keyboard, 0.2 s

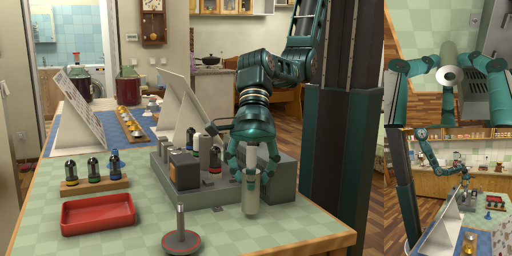R 121 287 660, 0 100 0, 21 0 98, 31, tips 0 -22 151, 22 13 152, -20 12 152. Base. Camera 1215, 0 25 97, 100 2 0

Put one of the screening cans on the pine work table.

> f12 x15
